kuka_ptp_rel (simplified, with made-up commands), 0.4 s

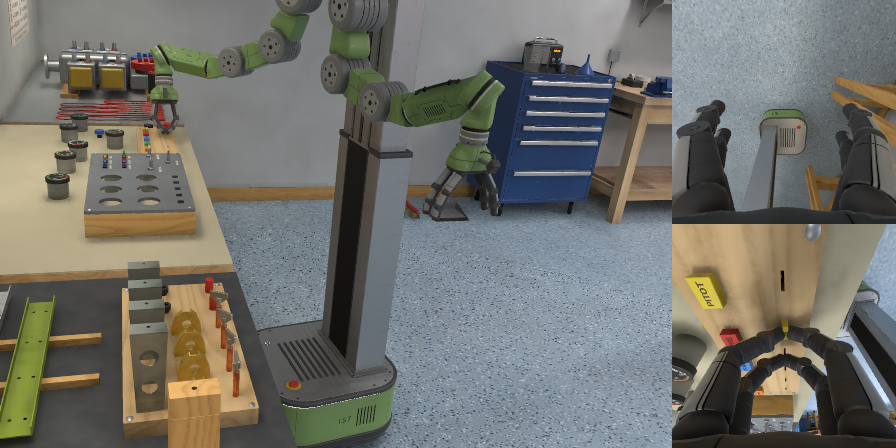R joints 52 20 34 38 145 134 -92, 410 -524 52, 5 34 -94, -99 13 0, 0, tips 18 -5 145, 18 10 146, -18 4 145, -18 -4 145. L joints 100 -8 74 46 59 -146 137, 4 632 169, 0 0 -100, 100 -3 0, 126, tips 18 74 147, 18 -74 147, -18 -74 147, -18 74 147. Torso joints 816. Base. Camera 844 1714 647, -42 -83 -37, -91 41 9

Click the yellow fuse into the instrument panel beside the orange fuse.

R: PTP_REL {A1 -0.16, A2 -1.08, A3 3.48, A4 -0.19, A5 -2.56, A6 3.90, A7 -1.99}
L: PTP_REL {A1 -0.05, A2 -0.02, A3 0.01, A4 0.02, A5 -0.03, A6 0.01, A7 0.04}
